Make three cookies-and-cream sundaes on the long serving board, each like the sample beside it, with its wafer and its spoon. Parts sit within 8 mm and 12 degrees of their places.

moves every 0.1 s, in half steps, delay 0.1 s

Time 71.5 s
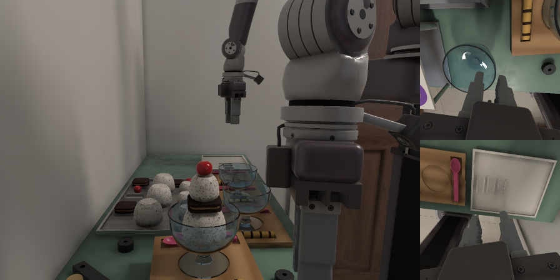C510 R519528495500600498466502594031e545407490 L526544315499600491516509598021e547423340

R504494531504500498500
hold
hold
hold
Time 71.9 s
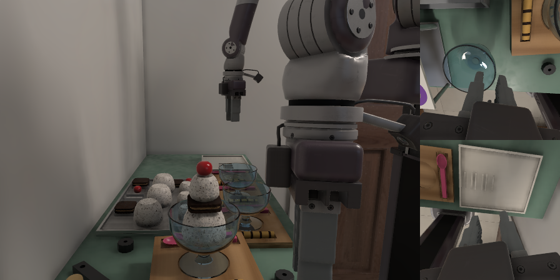C510 R520527503500600500467500594031e546406494 L526544315499600491516509598021e547423340

L506510505
L507524510
L506534508
L503532503
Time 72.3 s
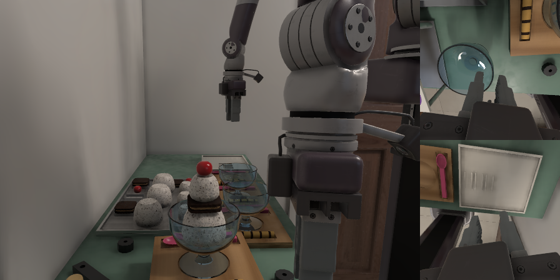C510 R520527503500600500467500594031e546406493 L527548316499600491516509598021e547425339

L503522500
L503512500
hold
hold
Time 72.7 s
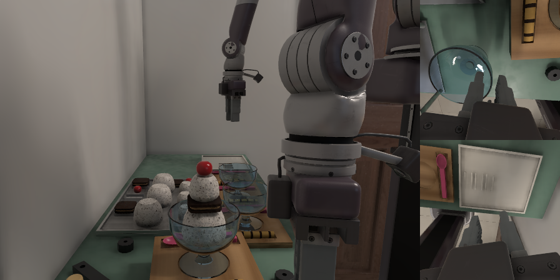C510 R520527503500600500467500594031e546406493 L527552316499600491516509598021e546429338

hold
L501498501500500500479
hold
hold
hold
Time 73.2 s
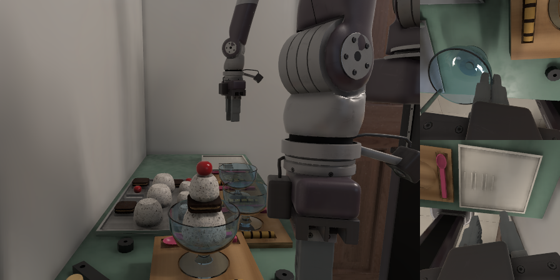C510 R520527503500600500467500594031e546406493 L527552316499600491516509598006e546429338

hold
hold
R516486509499504501500 L501476501
R535472519499512501500 L502448504
R556454530500522500500 L503412511
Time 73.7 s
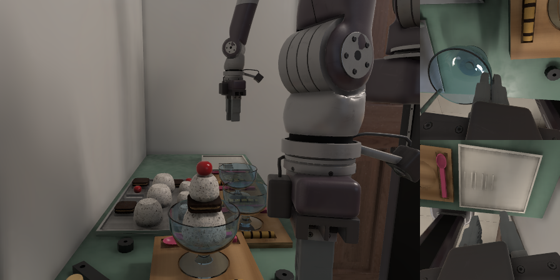C510 R521526504500600500468500595031e547405494 L527551316499600492515508598006e546428339

R566446537500526500500 L505390527
R559452533500522500500 L506394552
R545468525501516499500 L507414575
R522484515 L506448576
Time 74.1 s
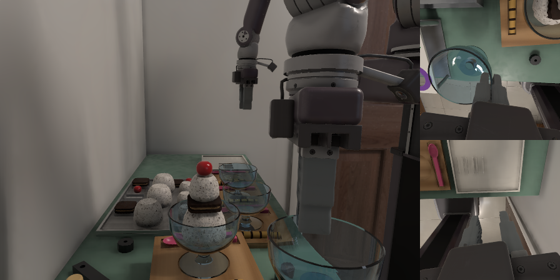C510 R533516510499600500483500598031e560397495 L528532322498600491515509598006e552411347

L505478568
R503498500 L505496565
R501498499 L504500572
L505502595
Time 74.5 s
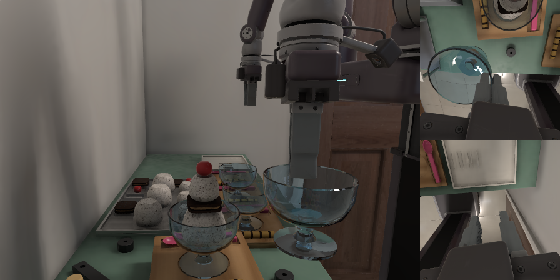C510 R535515511500600500486500599031e562395495 L528525336499600491515509598006e554404358

L507502616501500501500
L506502631
L506502634
L501504634
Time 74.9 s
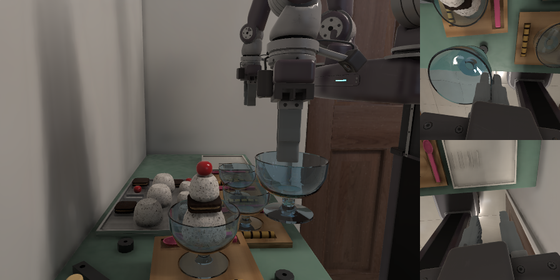C510 R535514511500600501486499599031e562395494 L529525358499600491515510598006e555403371

L501504634
L498504635
L496502633
L495502635
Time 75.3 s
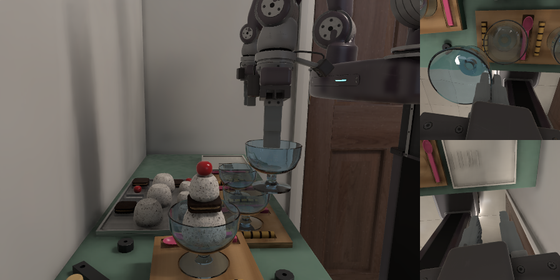C510 R535514512500600501486499599031e562395494 L529526385498599490515510598006e556404387

L494504633
L491504633
L488502633
L486502632
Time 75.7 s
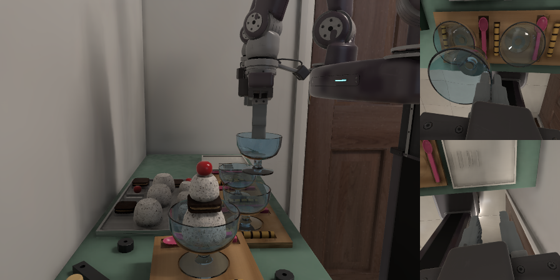C510 R535515512500600501486499599031e562395494 L527527412498599490515510598006e556407403

L485502631
L485502622
L486500612504500498500
L489500585
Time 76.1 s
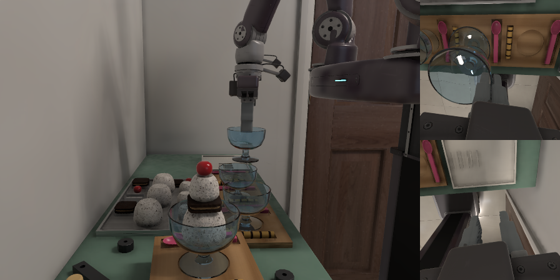C510 R535515512500600500486499599031e562395494 L524528435498599490515510598006e555413418

L490502564
L490508561501502501500
L487520573
L487550575
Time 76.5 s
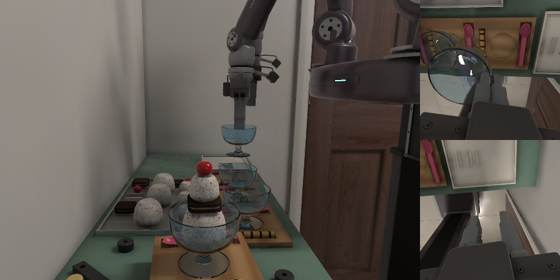C510 R535515512500600500486500599031e562395494 L521529454499600491516509598006e553419426

L490576567
L494576541
L498558517
L500530503
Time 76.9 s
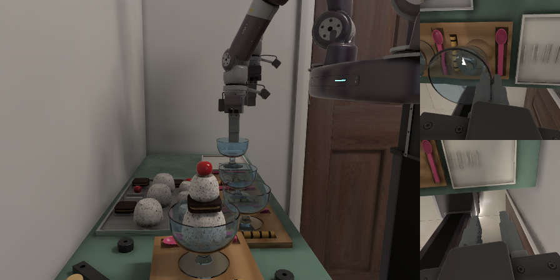C510 R535515512500600500486500599031e562395494 L519542468499600491516509598006e550434436

L501510499
hold
L503498497
hold
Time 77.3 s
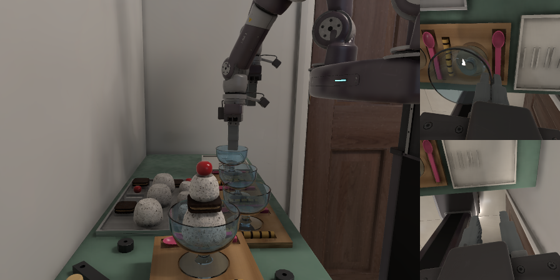C510 R535514512500600500486500599031e562395494 L518546468499600492516508598006e549437437

hold
R503498497
R504496496 L503496494
hold
hold
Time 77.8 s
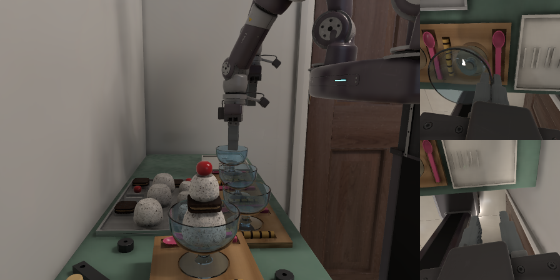C510 R536514512500600500486500599031e562395494 L518546468499600492516508598006e550437436

hold
L499510499
L497520500
L499518499
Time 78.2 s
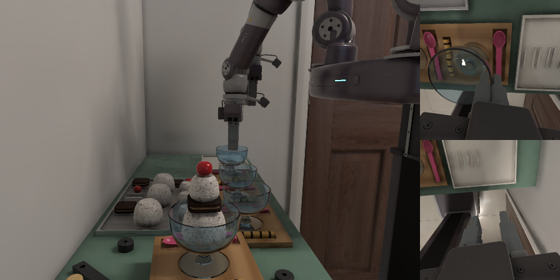C510 R536514511500600500486500599031e563395494 L518547468499600492516508598006e549437436

L500508500
L501502499
R503498497 L501502499500500500511
hold
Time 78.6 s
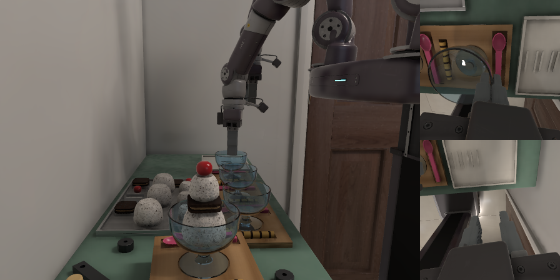C510 R536514511500600500486500599031e563395494 L518550468499600492516508598006e549440437

hold
hold
hold
hold
L504478498
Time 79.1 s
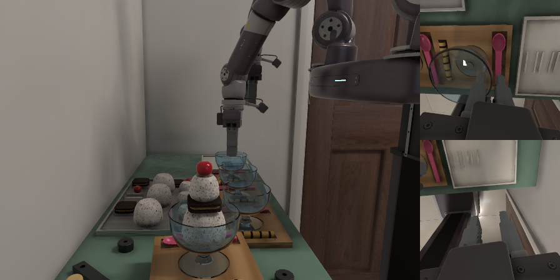C510 R536514511500600500486500599031e563395494 L518550468499600492516509598017e548440437

L500458494501500501509
L482454472
L461466445500502500521
L442482421501506499500
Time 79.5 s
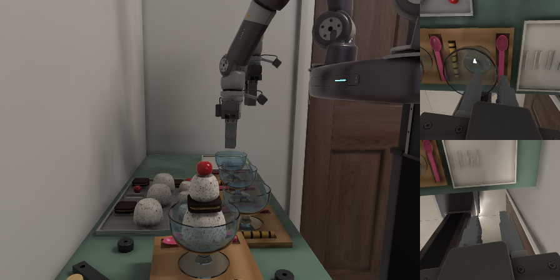C510 R536514511500600500486500599031e563395494 L515543464498600492516508598039e549435435

L430492408503508500521
L426500401503510500500
L426502401503512500500
L427504402503512500500
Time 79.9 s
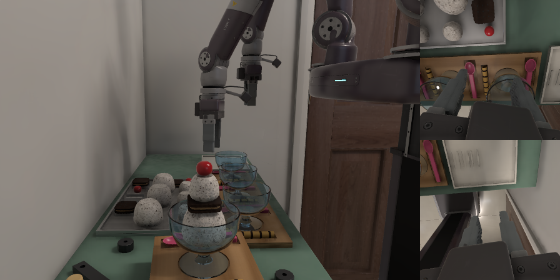C510 R536514511500600500486500599031e563395494 L501542446499600495522505597068e540432424

L427504402504512501500
L427504402506510500500
L426508401503510500500
L429514406503510500500
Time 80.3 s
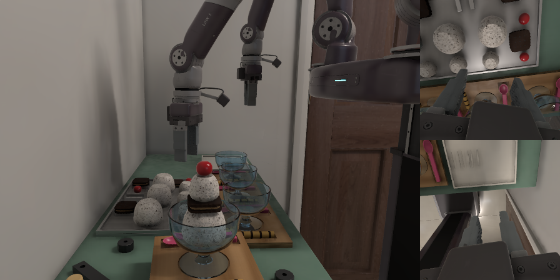C510 R536514511500600500486500599031e563395494 L486543426500600499530501595068e531434411

L437522415501508501500
L455528439501504501500
L473532464
L490522485
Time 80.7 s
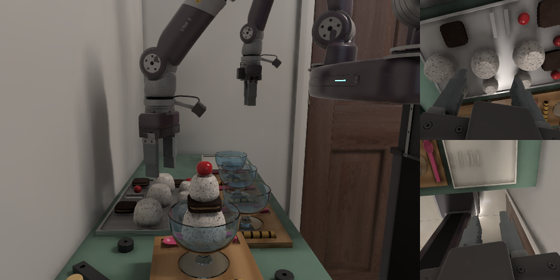C510 R536514511500600500486500599031e563395494 L474548411501600501534499594068e524441400

hold
L501498499
hold
L503500497
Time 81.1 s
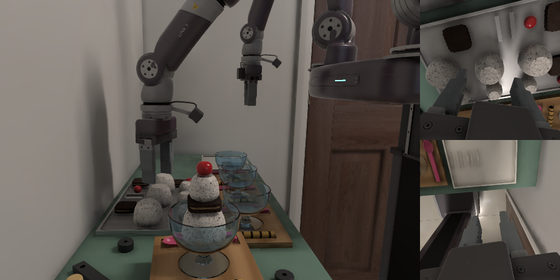C510 R536514511500600500486500599031e563395494 L473550411500600500534500594068e522444399

L503510497
L504518496
L504526496
L503528497
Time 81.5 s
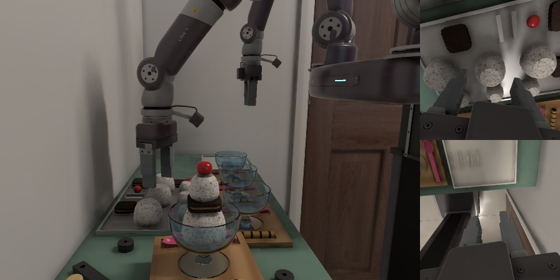C510 R536514511500600500486500599031e563395494 L473553410500600500534500594068e522446399

L501532499
L501530499
L501520499
L503510500
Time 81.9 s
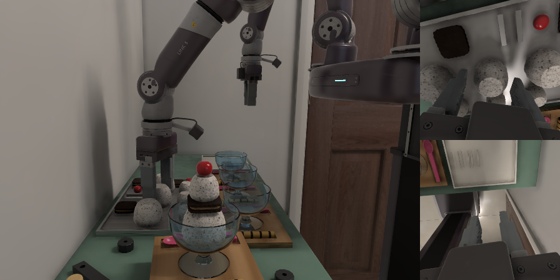C510 R536514511500600500486500599031e563395494 L474560410500600500534500594068e521451399

L501502499
hold
hold
L503498500500500500480
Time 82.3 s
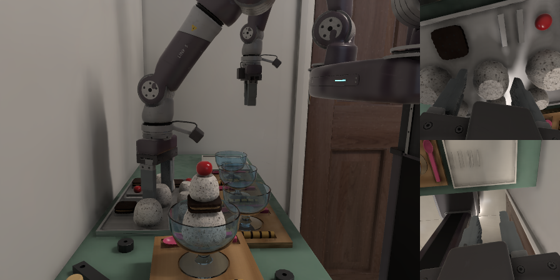C510 R536514511500600500486500599031e563395494 L473560410500600500534500594068e521453399

hold
hold
hold
L501498499500500500493
L501498499500500500504
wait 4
L503478500
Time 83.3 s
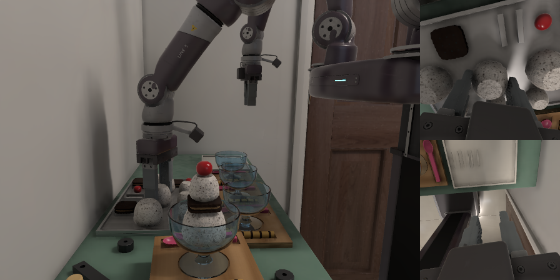C510 R536514511500600500486500599031e563395494 L473560410500600500534500594053e521453399

L509458505
L526440524
L548436548
L565440568
